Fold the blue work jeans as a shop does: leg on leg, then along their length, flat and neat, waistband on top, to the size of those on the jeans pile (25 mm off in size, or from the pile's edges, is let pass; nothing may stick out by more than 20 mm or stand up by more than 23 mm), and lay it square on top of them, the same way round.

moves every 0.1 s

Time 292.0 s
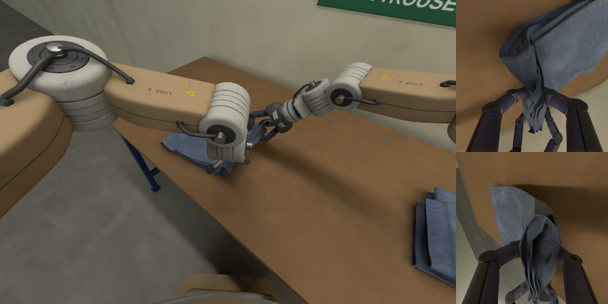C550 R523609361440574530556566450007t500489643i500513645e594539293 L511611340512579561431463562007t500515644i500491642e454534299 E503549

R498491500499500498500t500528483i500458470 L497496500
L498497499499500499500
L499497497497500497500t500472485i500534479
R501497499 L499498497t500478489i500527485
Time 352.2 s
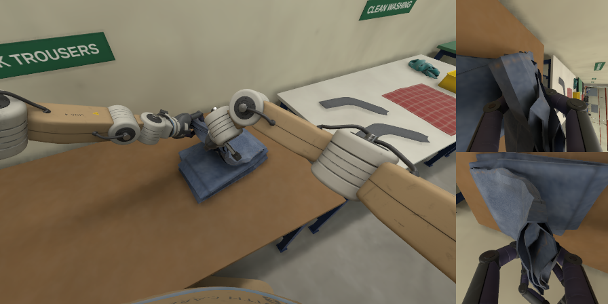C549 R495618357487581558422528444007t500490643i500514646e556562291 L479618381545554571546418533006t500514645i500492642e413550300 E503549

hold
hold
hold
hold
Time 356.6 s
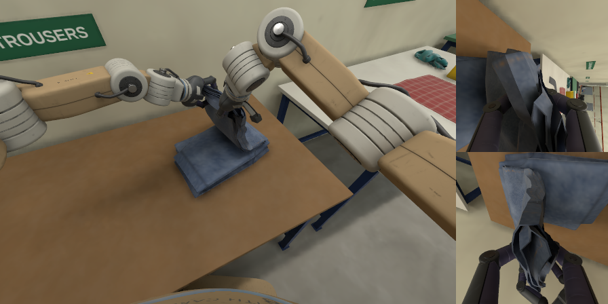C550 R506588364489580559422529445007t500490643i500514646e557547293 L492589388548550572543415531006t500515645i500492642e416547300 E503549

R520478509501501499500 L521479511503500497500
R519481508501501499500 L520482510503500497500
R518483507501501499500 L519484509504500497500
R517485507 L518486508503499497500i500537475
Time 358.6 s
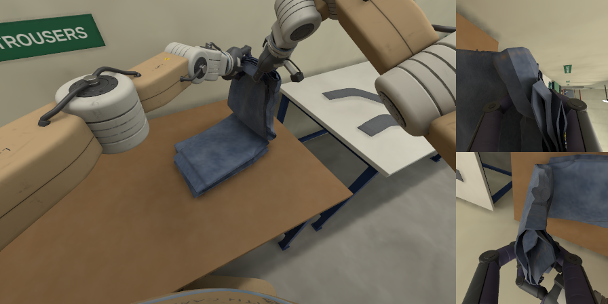C550 R530571379494579561420534450007t500490643i500514646e565532294 L520573406549535580532408521006t500515645i500492642e461544298 E503549

hold
hold
R500498496
hold
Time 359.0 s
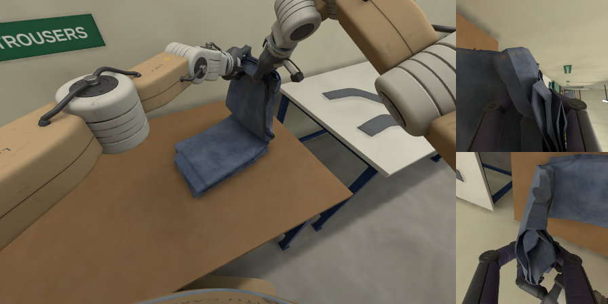C550 R530571379495579561420534450007t500490643i500514646e565532294 L520573406549535580532408521006t500515645i500492642e461544298 E503549

hold
hold
hold
hold
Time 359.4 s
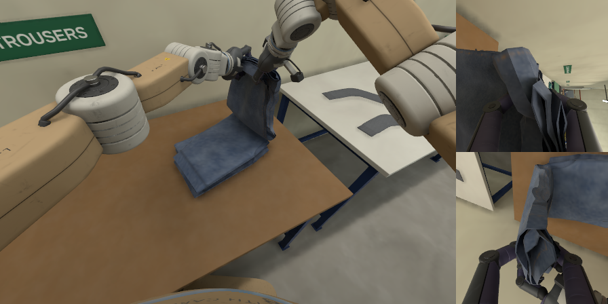C550 R530571379495579561420534450007t500490643i500514646e565532294 L520573406549535580532408521006t500515645i500492642e461544298 E503549

hold
hold
hold
hold
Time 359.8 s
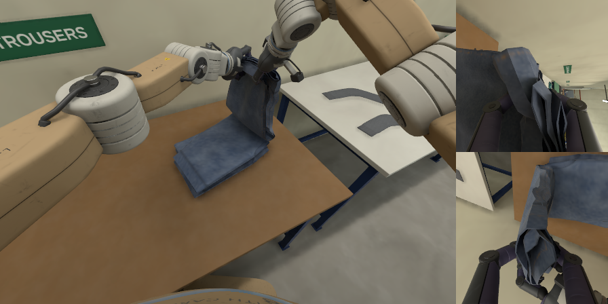C550 R530571379495579561420534450007t500490643i500514646e565532294 L520573406549535580532408521006t500515645i500492642e461544298 E503549

hold
hold
hold
hold
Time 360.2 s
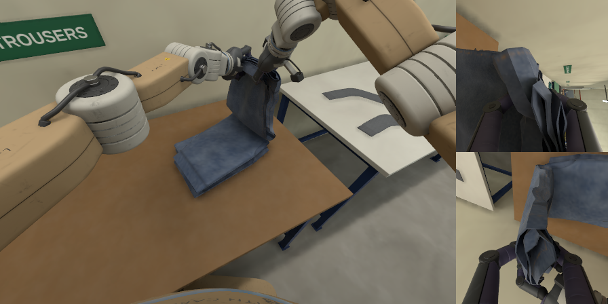C550 R530571379495579561420534450007t500490643i500514646e565532294 L520574406549535580532408521006t500515645i500492642e461544298 E503549

hold
hold
hold
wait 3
L497498494
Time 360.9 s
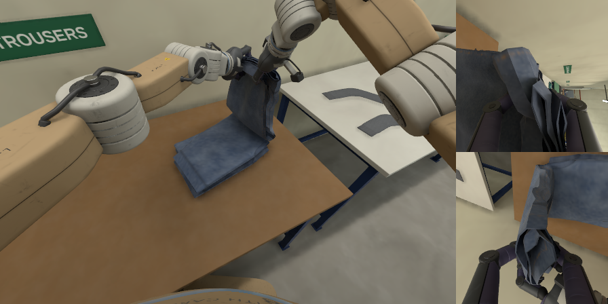C550 R530571379495579561420534450007t500490643i500514646e565532294 L520574406549535580532408521006t500515645i500492642e461544298 E503549

R498500495500499499500 L495501493501499499500
R497502494 L493502491502499498500
R497503494 L493502491
R499504495 L496502493501500498500
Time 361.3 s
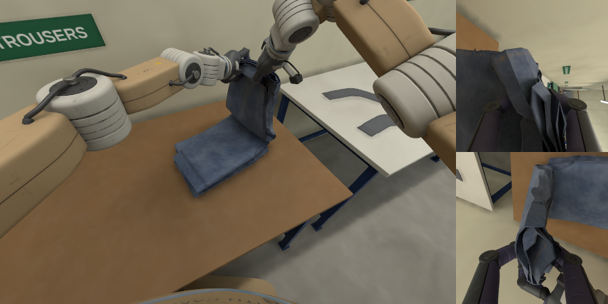C550 R529572378495579561421534449007t500490643i500514646e565533294 L518575404549533581531407520006t500515645i500492642e451546300 E503549

R501505495 L499504494
R501506495 L498505495
R500506496 L498505495
R499507496 L497505494
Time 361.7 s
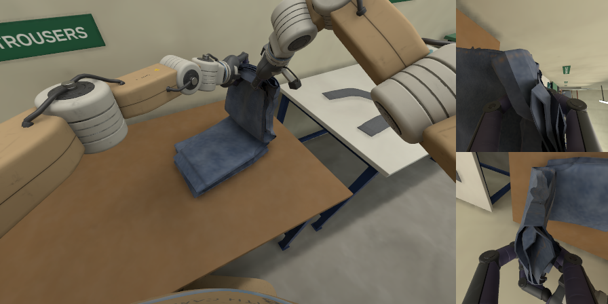C550 R530576378495579561421534449007t500490643i500514646e566536295 L518578403550533580530407520006t500515645i500492642e449548301 E503549

R498507495 L496506493
R497507494 L495506493500500501500
R495508492501499500500 L493506492499500502500
R494508491 L491506490499500502500
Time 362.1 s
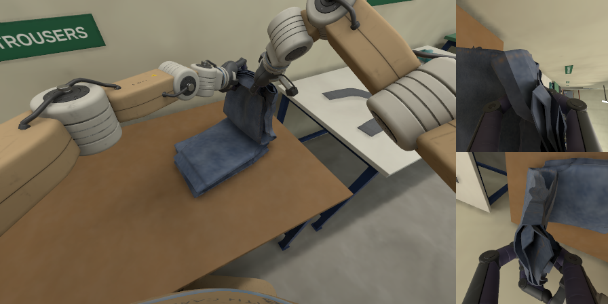C550 R528580377494579562421535449007t500490643i500514646e567540295 L516582401549534580532407520006t500515645i500492642e445550301 E503549

R492508490 L489506489498501502500e488506502
R490509489500499500500 L488507489497501503500
R489510488 L487508489497501503500
R490510489500499500500 L488509489497501503500
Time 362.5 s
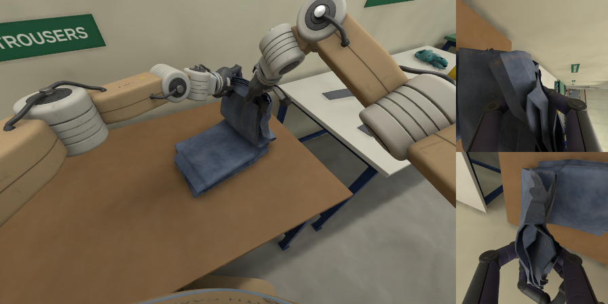C550 R525584374494578562422535448007t500490643i500514646e567545295 L512585398548539578535409523006t500515645i500492642e438551302 E503549

R491511490499499500500 L489509489497501503500
R491512489 L488510489497500503500
R490512489 L487510488497500503500
R490511489500499501500 L488510488497501503500
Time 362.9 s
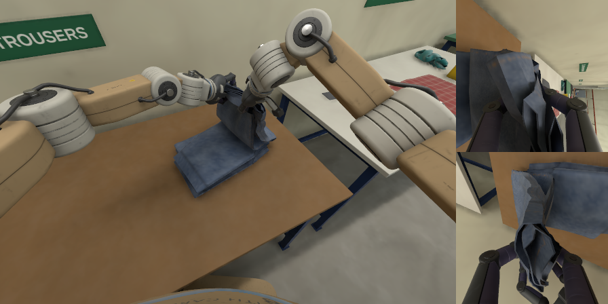C550 R520590370493579561422534447007t500490643i500514646e566549295 L506591394547545576540413528006t500515645i500492642e431552302 E503549

R490512489 L488510489497501503500
R491512490499499501500 L488510490497501503500
R491511491 L489510490498501502500
R491510491500499501500 L489510490498501502500
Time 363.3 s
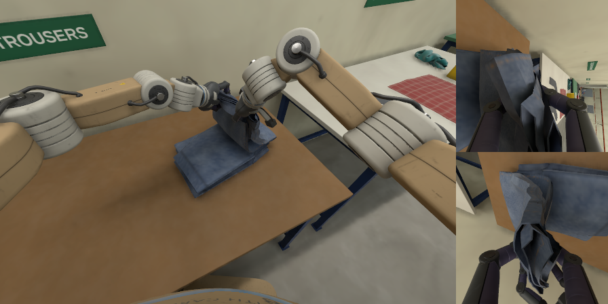C550 R515596366491579560423533445007t500490643i500514646e565554294 L501597390546550574544415531006t500515645i500492642e426553301 E503549

R491510490 L489509490498501502500
R492509491 L490508490498501501500
R493508492499499501500 L491507490
R493507492 L491506491499500501500i500537474
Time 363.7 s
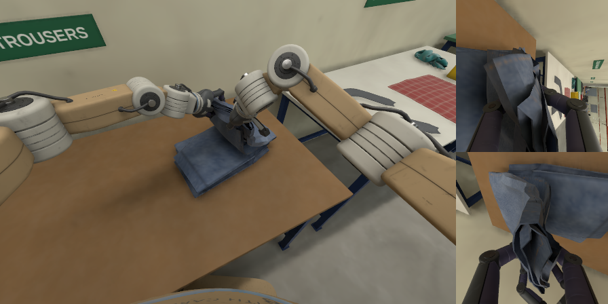C550 R512601364490579560423532445007t500490643i500514646e564558293 L497601387545553572546417532006t500515645i500492643e421555300 E503549

R494505492 L492504492
R494504493 L493503493
R494503493 L493503493
R495502494 L494502493
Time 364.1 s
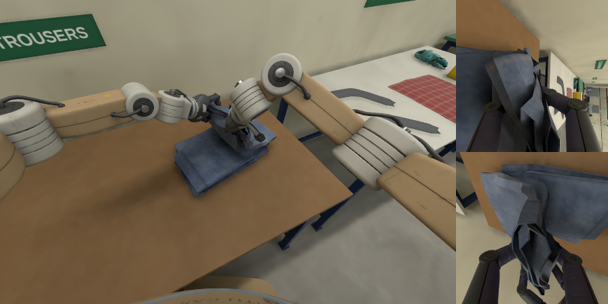C550 R508604361489580559423531444007t500490643i500514646e562560293 L493604384545554571546418533006t500515645i500492642e417556299 E503549

R496501495 L495501494
R497501495 L495501495500499500500
R497501495500499500500 L496500495
R497500495 L496500495
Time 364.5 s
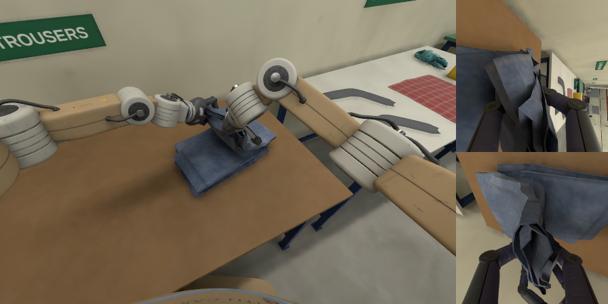C550 R506605360489580559424531443007t500490643i500514646e562560292 L491606382544554572546418534006t500515645i500492643e415557298 E503549

R497499495 L496499495
R498499496 L498499496
R499499496 L499498497
L500498498
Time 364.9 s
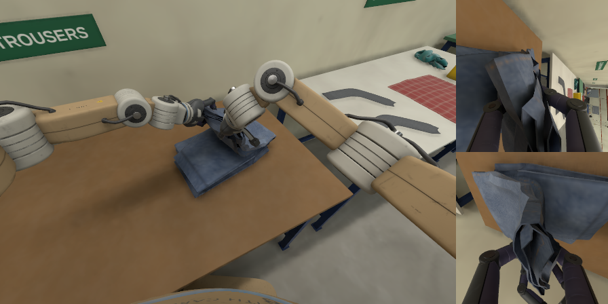C550 R505606359489580559424531443007t500490643i500514646e561561292 L489606381544554572546418534006t500515645i500492642e413557298 E503549

hold
hold
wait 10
R500499498 L500499498499501500500
R498500498500501500500 L500500498
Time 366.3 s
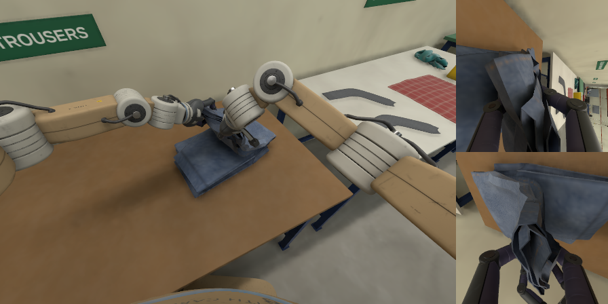C550 R505606359489580559424531443007t500490643i500514646e561561292 L489607381545555571546418534006t500515645i500492643e413557298 E503549

R496501497 L498501497
R495502495 L495503495
R494504494 L493504494
R493505493 L493504494
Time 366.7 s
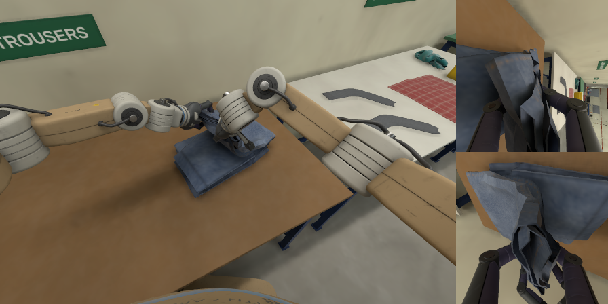C550 R502608357489580559423531444007t500490643i500514646e559562291 L487609380545555571546418534006t500515645i500492643e411558297 E503549

R493505493 L493504494
R494504494 L492504494
R494504494 L493504494
R494504494 L495503495
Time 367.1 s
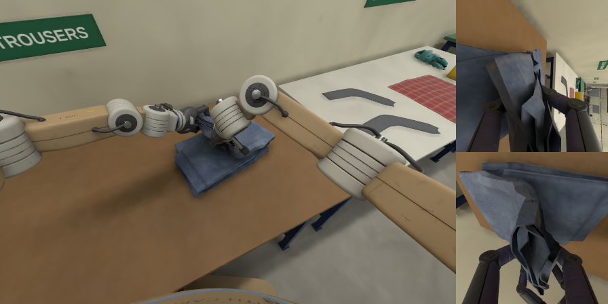C550 R498611355489580559423531444007t500490643i500514646e557563290 L483612378545555571546418534006t500515645i500492643e408559295 E503549

R495503495 L495503495
R497501495 L496501496
R499500496 L498500497
hold
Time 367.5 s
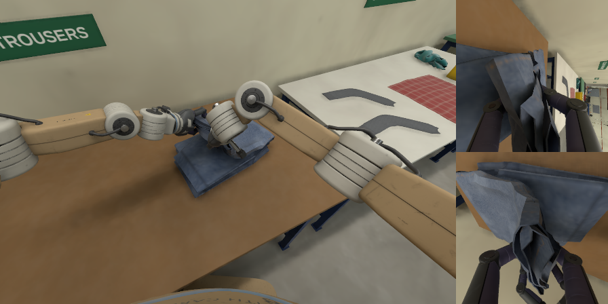C550 R497612354489580559423531444007t500490643i500514646e556564290 L482613378545555571546418534006t500515645i500492643e406560294 E503549

R501498498500500501500
hold
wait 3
L501497498
R503498499 L502497499 B500501500
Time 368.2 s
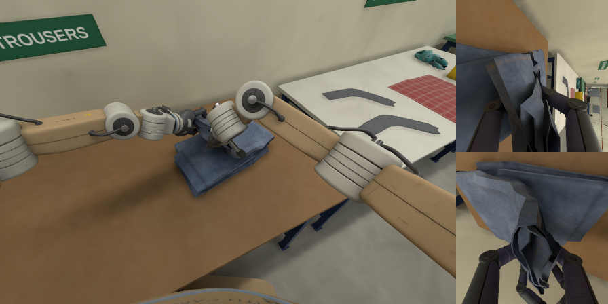C550 R497612354489580559423531444007t500490643i500514646e556564290 L482613378545555571546418534006t500515645i500492643e406560294 E503549

R504498499 L504497499 B499502500
R505498500 L505498500 B498504500
R507498500 L506498500 B498505500
R508498500 L507497500 B497506500
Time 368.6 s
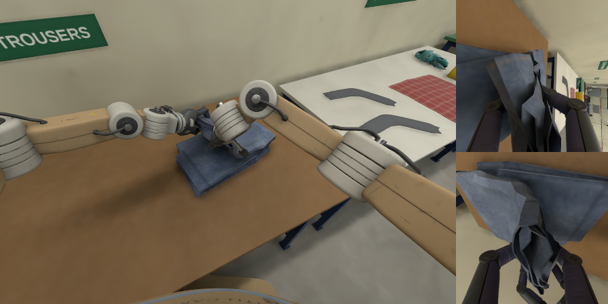C550 R499612355489580559423531444007t500490643i500514646e558564290 L484613378545555571546418534006t500515645i500492643e408560295 E503549

R510498501 L509498501 B496508501
R511498501 L511497502 B496509501
R511498501 L511497502 B496510500
R513498502 L512498503 B495511500
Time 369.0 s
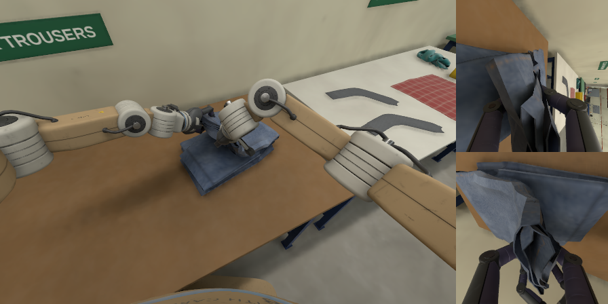C550 R503612357489580559423531444007t500490643i500514646e561565291 L488613380545555571546418534006t500515645i500492643e412560297 E503549

R514498503 L514498503 B495512500
R514498503 L514497502 B495513501
R516498503 L516497503 B494514501
R516498503 L516497503 B494514501
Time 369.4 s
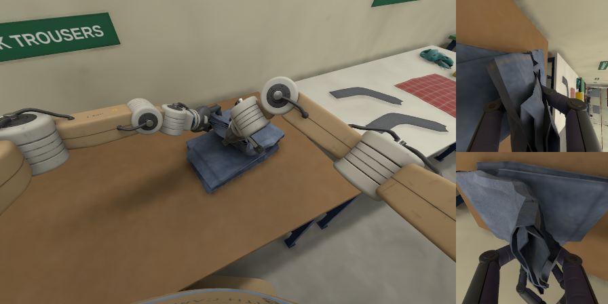C550 R509612359489580559423531444007t500490643i500514646e565565291 L494613382545555571546418534006t500515645i500492643e418561298 E503549

R516498503 L515497503 B494514500
R517498504 L516498504 B494515500
R517497503 L517498504 B493515501
R517498503 L517498504 B493515501
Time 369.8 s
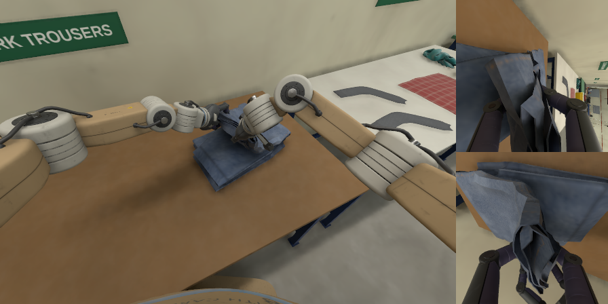C550 R517612361489580559423531444007t500490643i500514646e572566292 L502613385545555571546418534006t500515645i500492643e427561300 E503549

R516498503500501500500 L516497503 B494515500
R516498504 L516497503500501500500 B494515500
R516498504 L515498503 B494515501
R516497503 L515498503 B494514501
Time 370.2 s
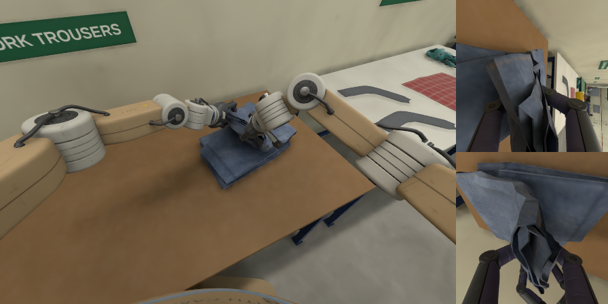C550 R523612364489580559423531444007t500490643i500514646e576566292 L508613387545555570546418534006t500514645i500492643e435561301 E503549

R515498502 L514498502 B494513501
R514498503 L514498502 B494513500
R513498502 L512497502 B495512500
R511497502 L510497501 B495511500
